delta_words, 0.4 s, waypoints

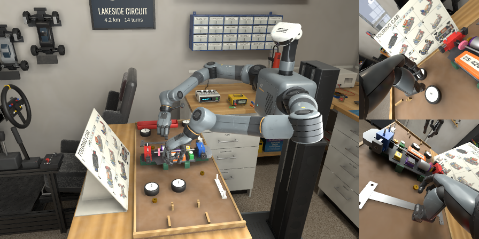R -69 686 1283, 0 100 0, -21 0 -98, 17, tips 17 23 108, 26 70 109, 6 44 75, -13 40 67. L -15 601 922, 0 100 0, 100 0 10, 16, tips 17 -31 124, 25 -63 125, 6 -63 124, -13 -40 67. Base. Camera 737, 0 41 91, 100 -1 0

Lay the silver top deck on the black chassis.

R left 8 down 45 away 6 ccw 6 open 1t500500500i500500500m500500500r500500500 L near 1 tipaway 0 open 1t500500500i500500500m500500500r500500500 B500500500
